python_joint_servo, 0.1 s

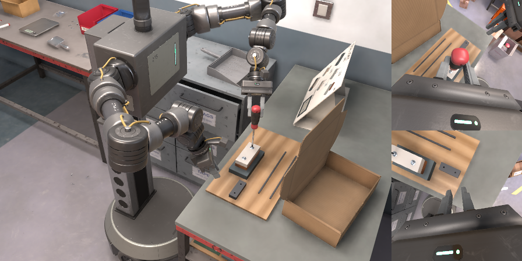R joints 104 47 -108 136 -64 -20 -36, 462 -223 148, 37 22 -90, 53 -85 1, 22. L joints 104 34 -101 123 -38 -11 -70, 500 28 240, 29 -66 -69, -92 -39 -2, 32. Torso joints 776. Base. Camera 813 -1037 1114, -35 66 -66, 88 47 0
right.servo_j([1.810, 0.814, -1.876, 2.379, -1.114, -0.348, -0.631])
right.gripper.move(0.022)
left.servo_j([1.813, 0.589, -1.770, 2.155, -0.666, -0.187, -1.217])
left.gripper.move(0.032)
torso.move(0.776)
base.move(0.000, 0.000, 0.000)

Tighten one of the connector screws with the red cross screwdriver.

right.servo_j([1.810, 0.815, -1.876, 2.377, -1.114, -0.346, -0.634])
left.servo_j([1.785, 0.608, -1.763, 2.073, -0.630, -0.005, -1.422])
left.gripper.move(0.020)
